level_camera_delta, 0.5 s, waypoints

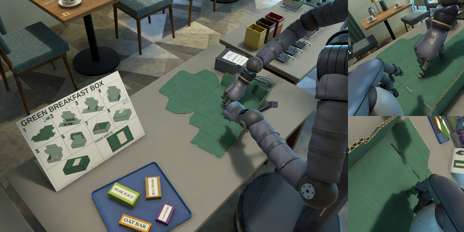R 261 1060 1076, -23 96 14, -57 -2 -82, 74, tips 12 -16 121, 12 101 125, 6 44 75, -9 40 66, -21 39 60. L 258 948 896, 16 93 32, 49 20 -85, 72, tips 15 12 123, 15 -105 124, 6 -44 75, -10 -40 66, -22 -39 60. Base. Camera 1071, 0 72 69, 100 0 0

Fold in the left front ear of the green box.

R501520505500500498487t506509503i507510497m500500500r500500499l500500500 L526510490510461491499t501500501i501500501m500500500r500500500l500500500 B500500501
